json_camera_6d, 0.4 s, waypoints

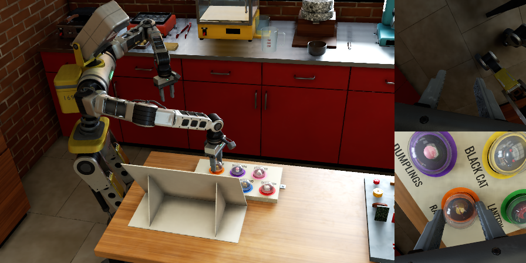R 81 139 1862, 7 83 55, -45 52 -73, 49. L -149 -173 2214, 7 83 55, -81 37 -46, 45. Base. Camera 2034, -7 -83 -55
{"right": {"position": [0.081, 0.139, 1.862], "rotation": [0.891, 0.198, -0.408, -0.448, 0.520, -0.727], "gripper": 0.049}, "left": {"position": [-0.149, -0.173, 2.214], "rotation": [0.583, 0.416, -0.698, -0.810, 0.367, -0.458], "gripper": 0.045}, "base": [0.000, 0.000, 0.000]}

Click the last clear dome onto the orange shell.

{"right": {"position": [0.082, 0.152, 1.871], "rotation": [0.891, 0.197, -0.408, -0.448, 0.520, -0.727], "gripper": 0.037}, "left": {"position": [-0.149, -0.173, 2.214], "rotation": [0.583, 0.416, -0.698, -0.810, 0.367, -0.458], "gripper": 0.045}, "base": [0.000, 0.000, 0.000]}
